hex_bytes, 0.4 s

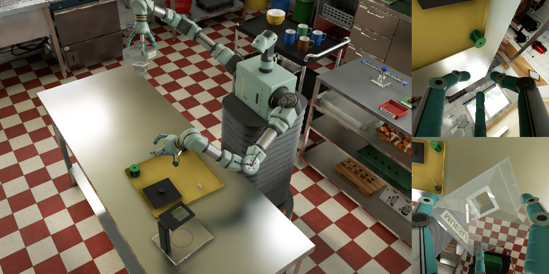R -341 1045 1891, -4 96 -27, -21 26 94, 142, tips 0 -86 144, 73 41 144, -76 43 143. L -227 1261 1338, -73 59 35, -52 -14 -85, 43, tips 0 30 146, 26 -15 147, -26 -15 147. Base. Camera 1453, 0 66 75, 100 0 0

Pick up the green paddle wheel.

890A8C8945F582E7F302480081080780F80C8008017F4800999851BFC648957978B05800800800800800800800800800800800800
